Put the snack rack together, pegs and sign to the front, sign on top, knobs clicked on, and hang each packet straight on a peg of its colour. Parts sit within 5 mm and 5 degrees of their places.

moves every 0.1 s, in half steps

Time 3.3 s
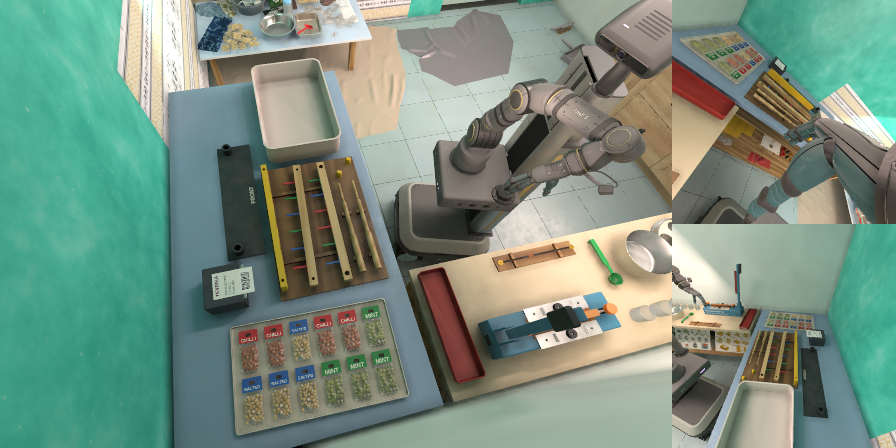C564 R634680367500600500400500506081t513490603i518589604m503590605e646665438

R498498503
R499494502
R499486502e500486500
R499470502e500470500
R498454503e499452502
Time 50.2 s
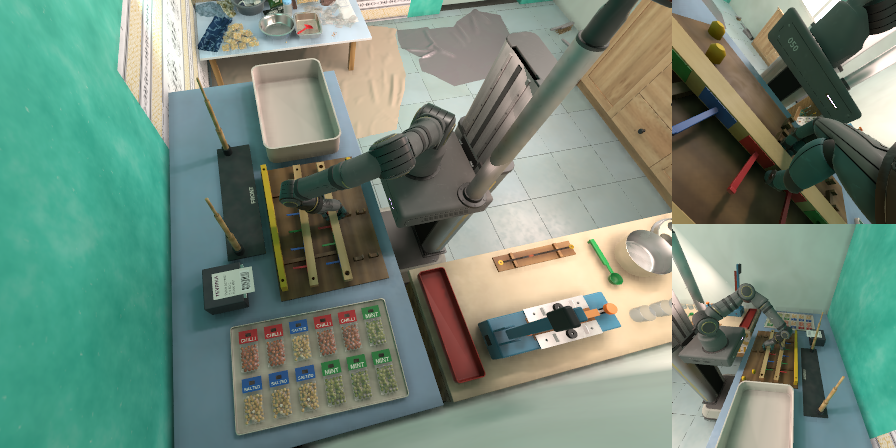C564 R507740378510599493597492522024t513520605i518557605m504557605e538646368

Rt500506499m500500499
Rt501513498i500496499m500499499
Rt501516496i500494498m500496499
Ri500493498
Ri500491498m500494499
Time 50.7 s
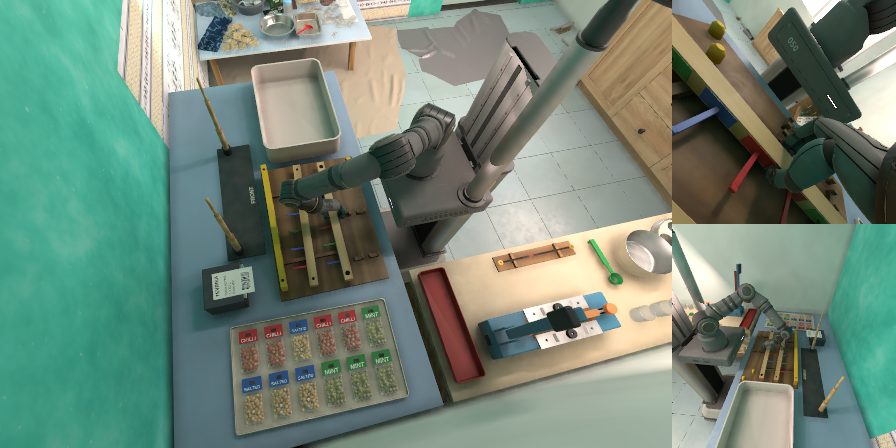C564 R507740378510599493597492522021t513523604i518557605m503557605e538646368

Rt501512497m500494498
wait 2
R499490502
R499476502
R499452502
R499430502500498500500
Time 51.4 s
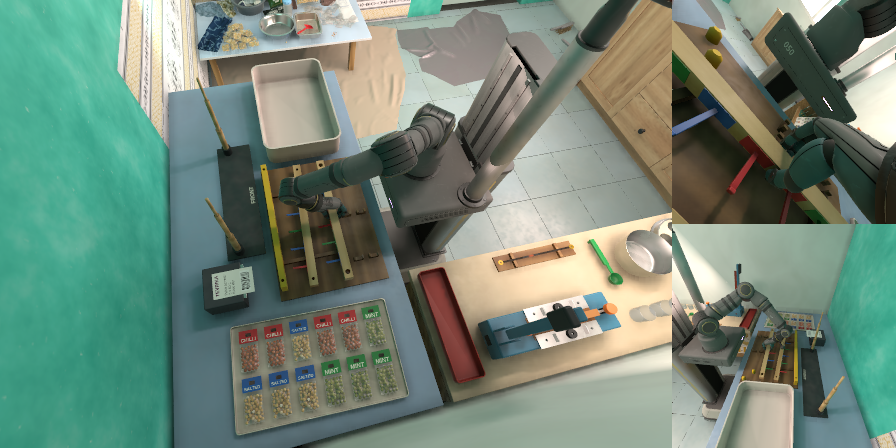C564 R507736377510599493597492522021t513523604i518557605m503557605e539644368

R497414505500492500500
R492410509500484500500
R486416517502474501500
R480422523502464501500
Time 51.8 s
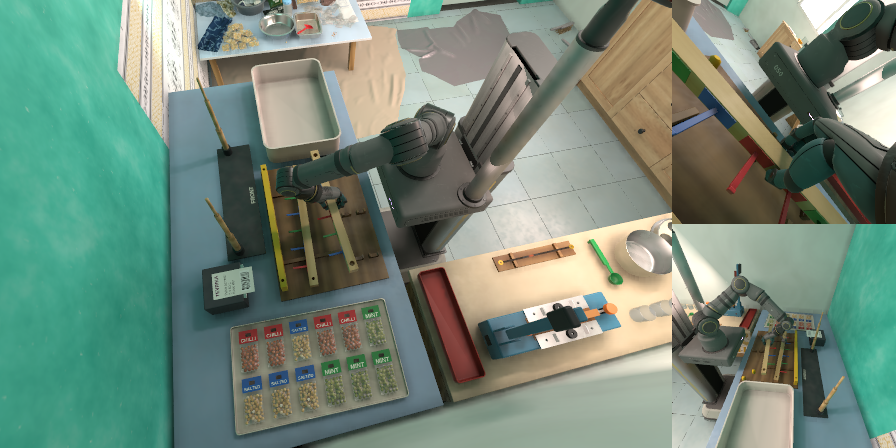C564 R506722379510599494595492531021t513523604i518556605m503557605e543637370

R476428528503456499500
R474430528501452498500
R475430529501450498500e521478505
R475430529500450500500
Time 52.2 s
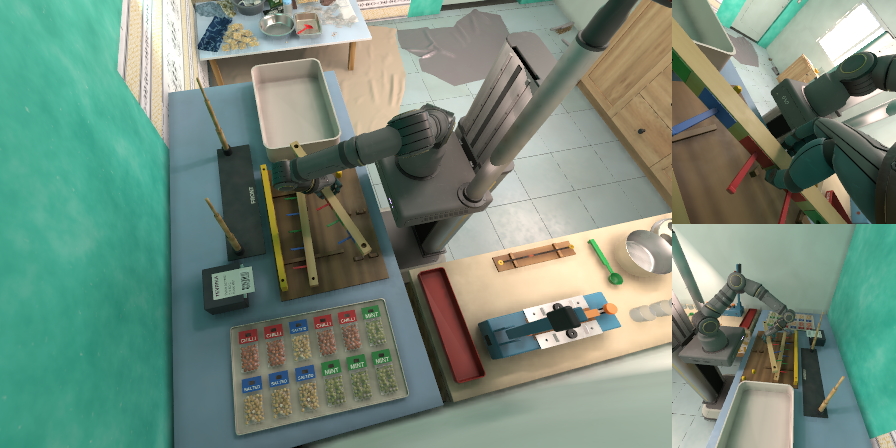C564 R502711383511599497584492554021t513523604i518556605m503557605e546632372

R475432529502450501500
R475432529502450501500
R473432530502450501500
R474432531502450501500
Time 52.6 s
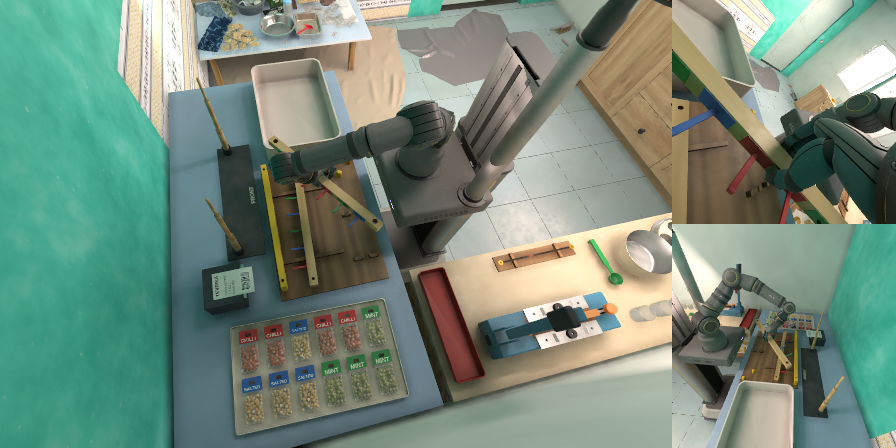C564 R498700388511599501565492575021t513523604i518556605m503557605e550628374

R474432531502450501500
R475432529502450501500
R475432529500450500500
R475432529500452500500
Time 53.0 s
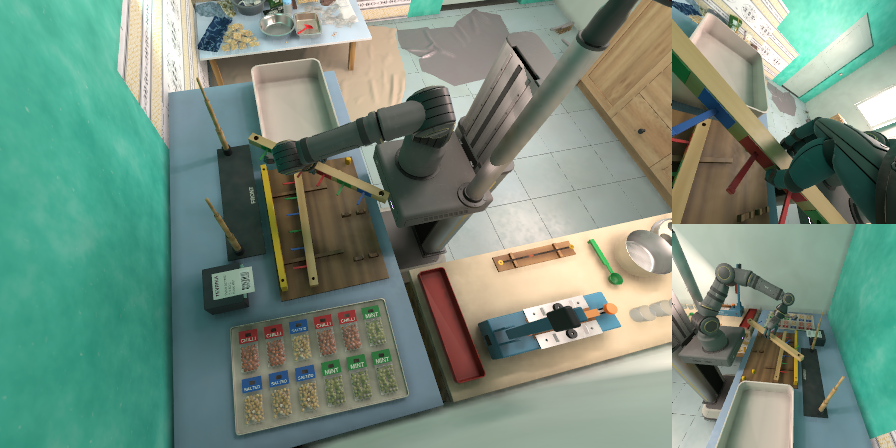C564 R494689393510599504542492590021t513523604i518556605m503557605e554622378

R474432531502452501500
R474432528502450501500
R474434528502450501500
R472436527502450501500
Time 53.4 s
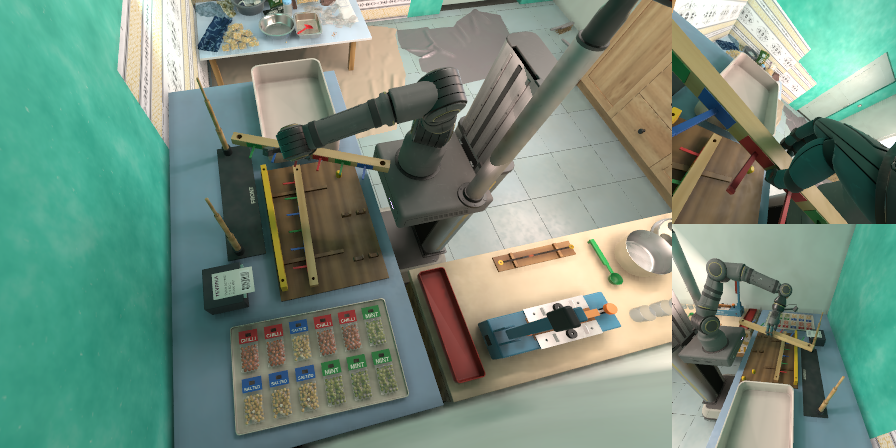C564 R490678397508599507516492598021t513523604i518556605m503557605e559617384

R470440526502450501500
R468444522502450501500
R468448519502450501500
R464452517502450501500
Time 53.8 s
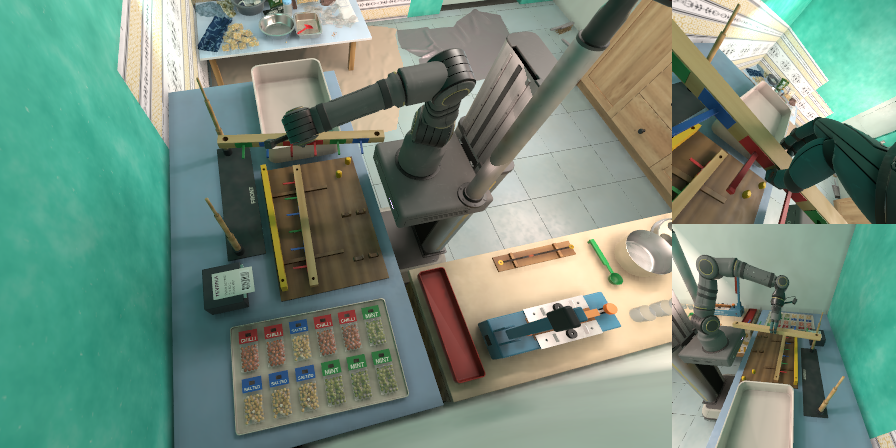C564 R485670400505599510488491599021t513523604i518556605m503557605e562613391

R463456516502450501500
R459460514502450501500
R458464512502450501500
R457468510502450501500
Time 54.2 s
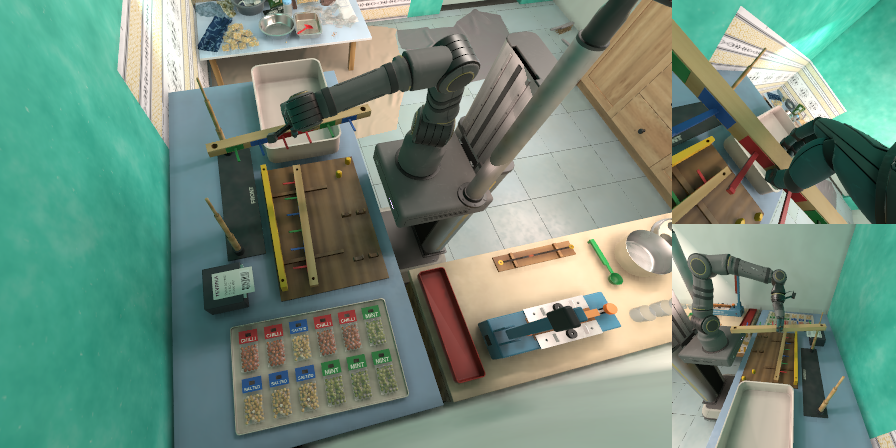C564 R478663403501599511461490592021t513523604i518556605m503557605e564610398

R456472508502452501500
R453476505502452501500
R450480502502450501500
R448482501502450501500
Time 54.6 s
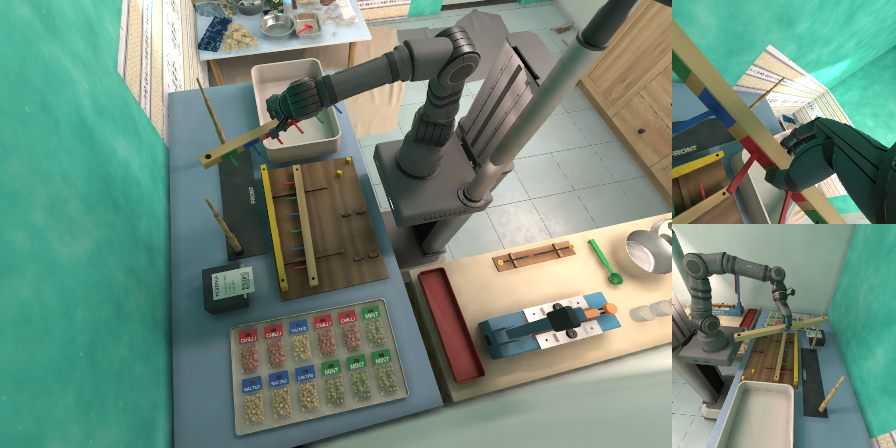C564 R471660403498599512438489577021t513523604i518556605m503557605e565609402

R447484500502450501500
R445486499503450502500
R446488497502450504500
R446488497502450501500t502514497i499492498
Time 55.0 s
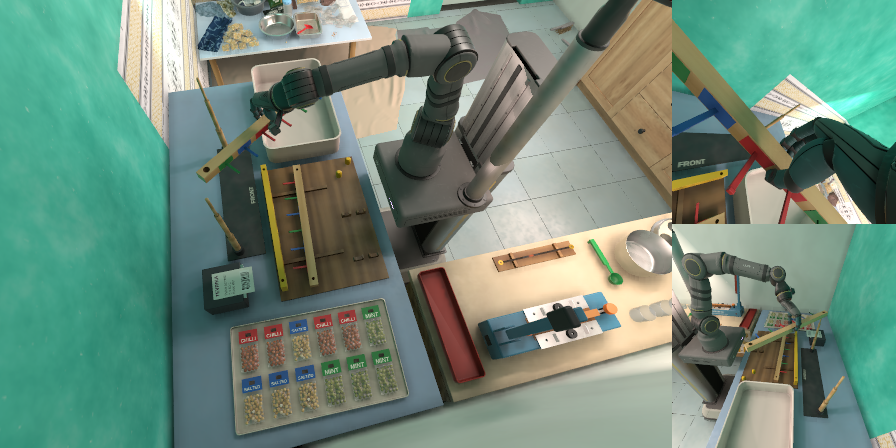C564 R462658403494599513419487557021t513523605i518556605m503557605e564609404

R446488497502450501500
R446488497502450501500
R446488497501450503500
R446488497502450501500
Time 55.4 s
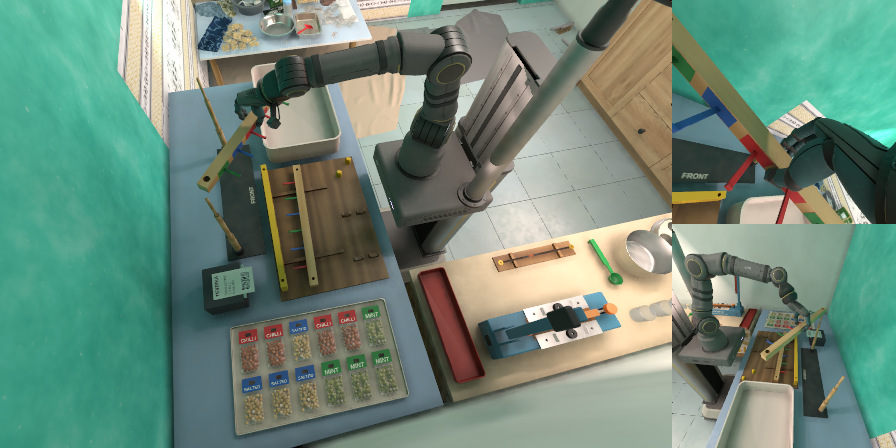C564 R453656402490599511406487533021t514523605i517557605m503557605e561609403

R445488499502450501500
R445488499502450501500
R447488500502450501500
R447488500501450503500
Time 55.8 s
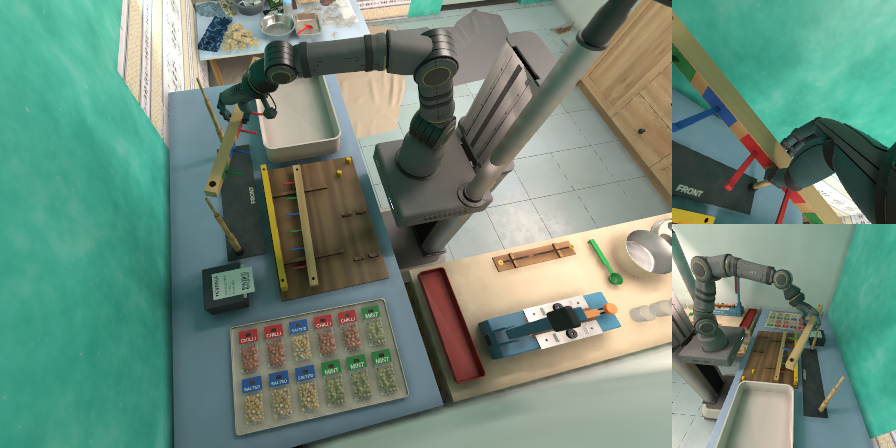C564 R445655401487599509401487506021t514523605i517557605m503557605e556611403

R444488501502452504500
R441492498502456504500
R437496493502466501500t500513496m501496499
R432500490502474501500
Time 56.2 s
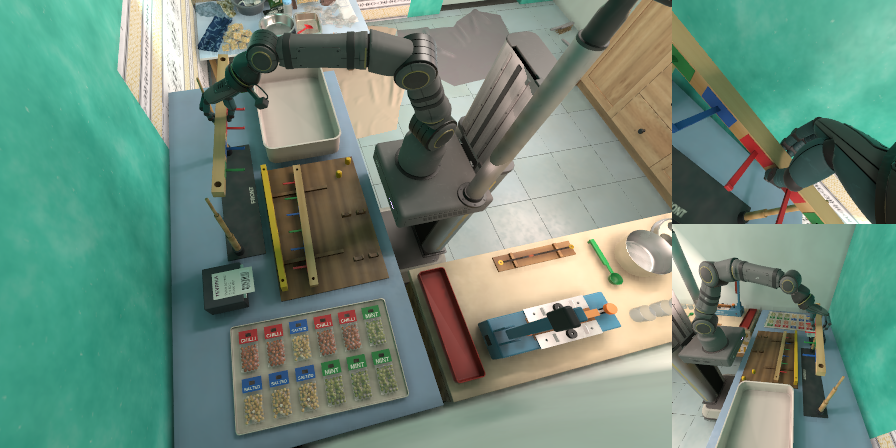C564 R435653400484599507403486483021t514523605i517557605m504557605e547614404

R429506488500484500500
R431510487
R444510491
R460508492
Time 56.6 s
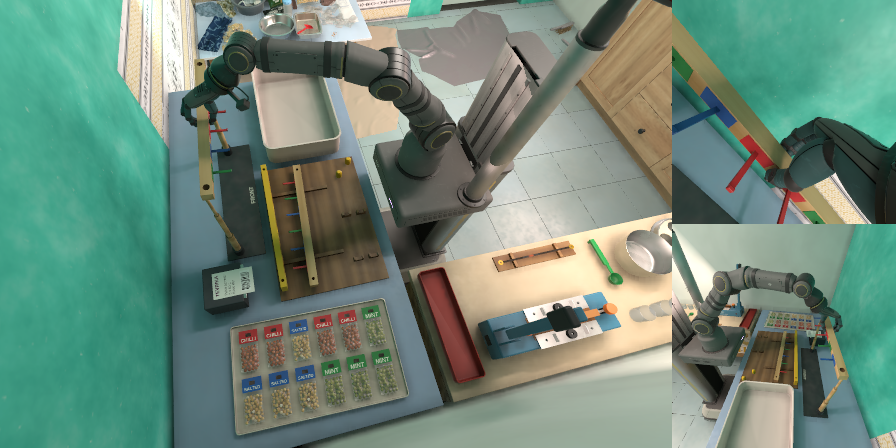C564 R425655398484599506404486478021t513523605i517557605m504557605e535622403

R476504496
hold
hold
hold
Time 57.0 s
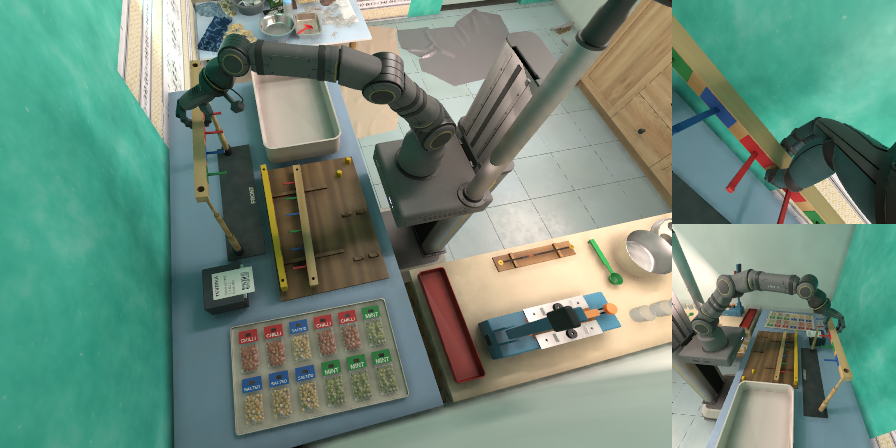C564 R422656398484599506404486478021t513523605i517557605m504557605e532624403

hold
R500500500
R499506497500498500500
R499514497499498497500
R498520496499496497500
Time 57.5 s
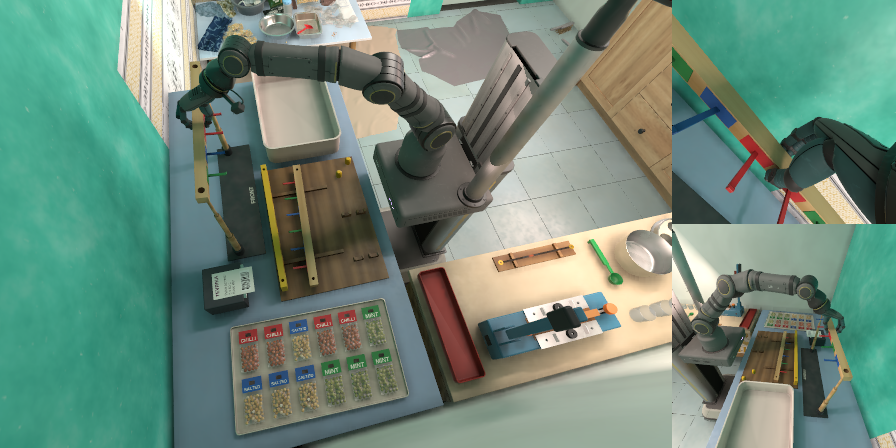C564 R422657397484599506404486477021t513523605i517557605m504557605e532624403

R498520499
R498518499
R500512500
R502508501
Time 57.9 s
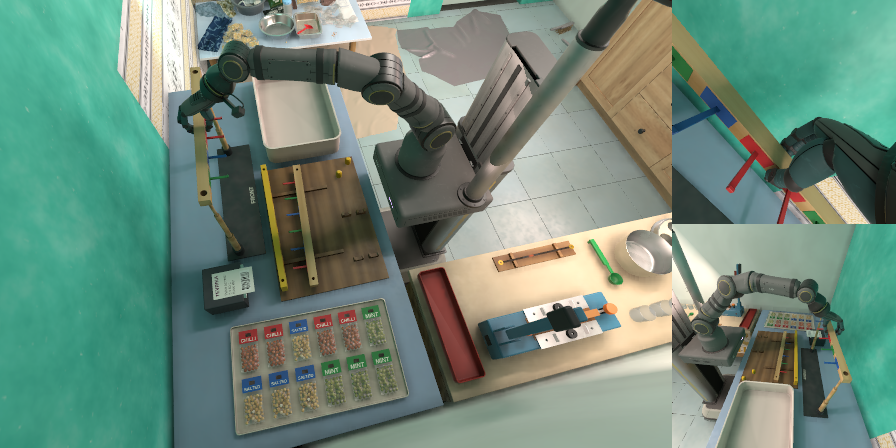C564 R422660397485599505404487476021t513523605i517557605m504557605e531625403

hold
hold
hold
R499506502501500496500
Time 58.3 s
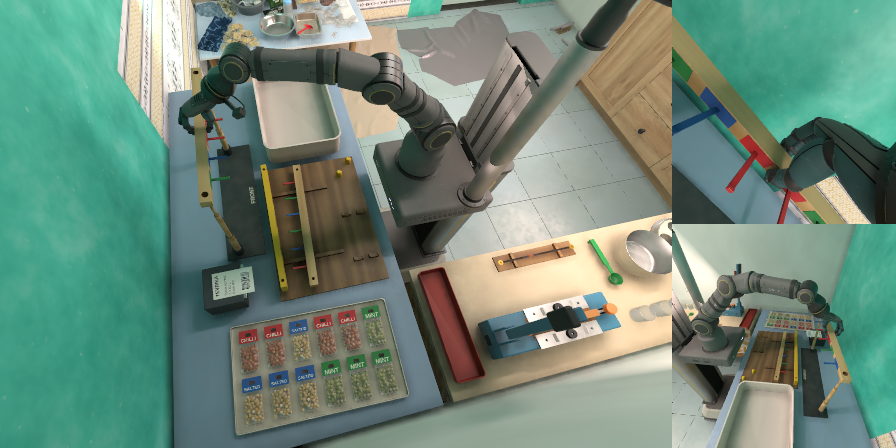C564 R422660397485599505404487476021t513523605i517557605m504557605e532625403

R499514502
R501532503
R505546503499500502500
R509560504498500506500
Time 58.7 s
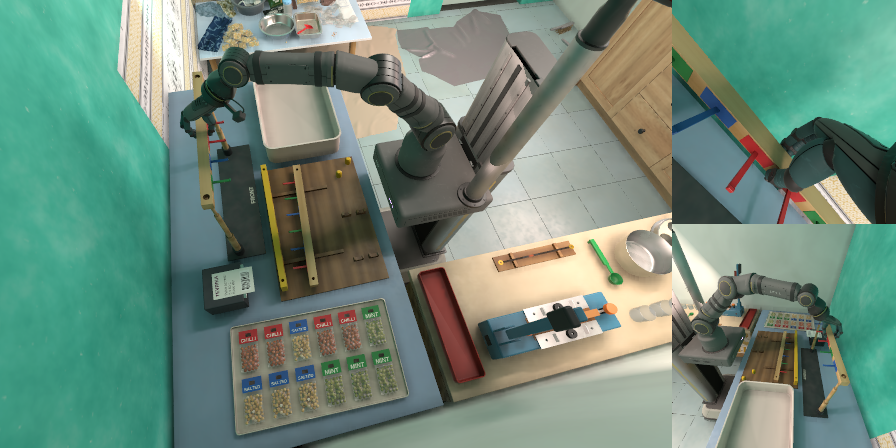C564 R422665397487599506404488476021t513523605i517557605m504557605e531625403

R512568503496500509500
R512566503498500511500
R511558502499500509500
R508542503500500507500
